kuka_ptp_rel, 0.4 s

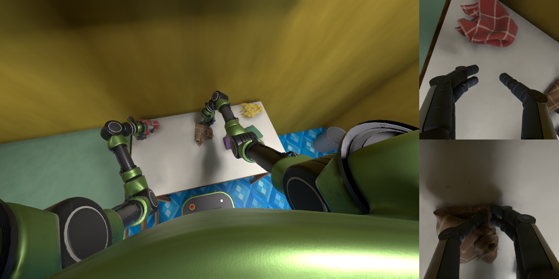R joints -4 32 53 40 -85 87, 644 -110 18, 0 0 -100, 6 -100 0, 9, tips 0 -15 145, 12 12 147, -12 9 147. L joints 18 8 102 47 -90 97, 572 276 117, 29 -4 -96, 35 -93 14, 36, tips 0 27 146, 12 -26 146, -12 -26 147. Torso joints 647. Base. Head -11 63. Camera 95 -11 853, 44 -9 -89, -19 -98 0

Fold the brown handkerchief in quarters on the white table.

R: PTP_REL {A1 -0.22, A2 0.12, A3 -0.14, A4 0.01, A5 0.15, A6 0.16}
R: GRIP(2.0)
R: SET_index({index_x 0.0, index_y -4.5, index_z -0.3})
R: SET_middle({middle_x 0.0, middle_y -2.7, middle_z -0.7})
L: GRIP(36.5)
